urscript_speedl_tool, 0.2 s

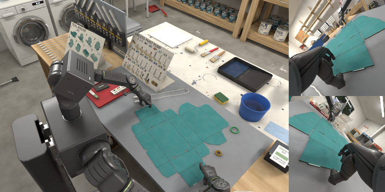R 287 1073 542, -5 95 30, -14 -31 94, 30, tips 13 10 91, 13 68 92, 5 37 62, -9 33 56, -18 33 50. L 9 1074 1015, 24 95 -19, -76 31 58, 30, tips 13 -10 91, 13 -68 91, 6 -36 63, -8 -34 56, -18 -32 50. Base. Camera 1089, 0 69 72, 100 0 0

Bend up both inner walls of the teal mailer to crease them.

speedl(in_tool([0.000, -0.005, 0.021, 0.00, 0.00, 0.00]), a=5) # right
rq_move(162) # right
set_thumb([0.000, 0.000, 0.000]) # right
set_index([0.000, 0.000, 0.000]) # right
set_middle([0.000, 0.000, 0.000]) # right
set_ring([0.000, 0.000, 0.000]) # right
set_little([0.000, 0.000, 0.000]) # right
speedl(in_tool([-0.003, 0.007, 0.023, 0.00, 0.00, 0.00]), a=5) # left
rq_move(162) # left
set_thumb([0.000, 0.000, 0.000]) # left
set_index([0.000, 0.000, 0.000]) # left
set_middle([0.000, 0.000, 0.000]) # left
set_ring([0.000, 0.000, 0.000]) # left
set_little([0.000, 0.000, 0.000]) # left
set_base([0.000, 0.000, 0.00])
